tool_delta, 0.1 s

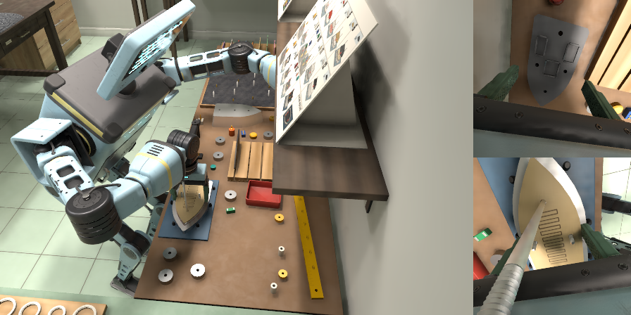R -151 819 779, 0 100 0, -100 0 8, 89. L 230 801 1056, 0 100 0, -100 0 8, 102. Base. Camera 862, -1 65 76, 100 1 0

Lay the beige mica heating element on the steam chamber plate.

R500500500500500500514 L500500500 B500500500
